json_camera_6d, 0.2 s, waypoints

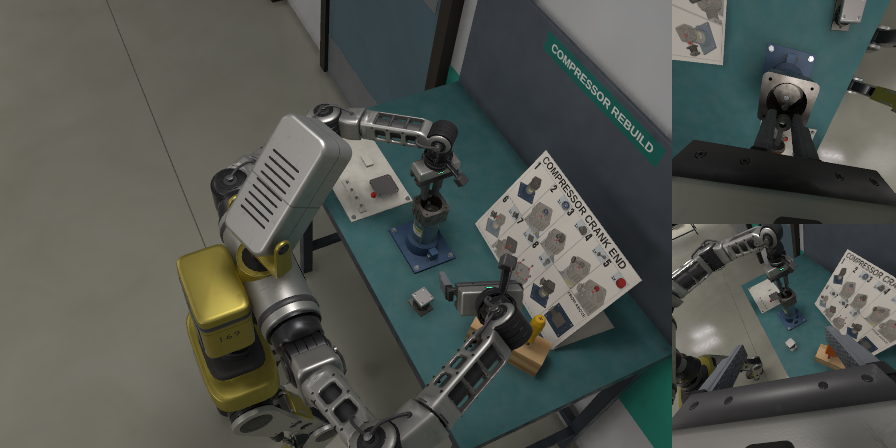R 266 103 1282, -7 -31 95, 100 -4 6, 110. L 241 -80 1705, -3 58 81, -91 32 -26, 22. Base. Camera 2343, 3 -59 -81
{"right": {"position": [0.266, 0.103, 1.282], "rotation": [-0.017, -0.950, -0.313, 0.997, -0.040, 0.065], "gripper": 0.110}, "left": {"position": [0.241, -0.080, 1.705], "rotation": [0.409, 0.747, -0.524, -0.912, 0.317, -0.260], "gripper": 0.022}, "base": [0.000, 0.000, 0.000]}

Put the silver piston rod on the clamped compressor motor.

{"right": {"position": [0.266, 0.102, 1.282], "rotation": [-0.018, -0.950, -0.313, 0.997, -0.040, 0.065], "gripper": 0.110}, "left": {"position": [0.245, -0.069, 1.704], "rotation": [0.409, 0.744, -0.529, -0.912, 0.317, -0.260], "gripper": 0.000}, "base": [0.000, 0.000, 0.000]}
